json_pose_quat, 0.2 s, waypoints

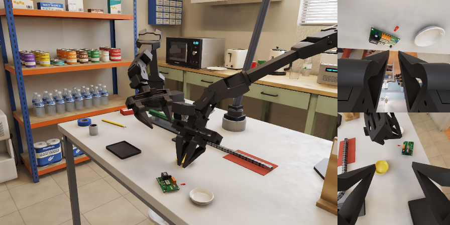R 432 23 979, 7 72 -69, 98 -16 -7, 66. L 474 165 918, 59 5 -80, -5 100 3, 16. Camera 915 603 1256, -63 -71 -31, -75 66 2
{"right": {"position": [0.432, 0.023, 0.979], "rotation": [0.277, -0.710, -0.585, -0.276], "gripper": 0.066}, "left": {"position": [0.474, 0.165, 0.918], "rotation": [0.313, -0.021, 0.949, 0.022], "gripper": 0.016}}

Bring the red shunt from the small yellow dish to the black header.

{"right": {"position": [0.433, 0.022, 0.978], "rotation": [0.281, -0.711, -0.582, -0.277]}, "left": {"position": [0.475, 0.171, 0.900], "rotation": [0.132, 0.134, 0.980, 0.059]}}
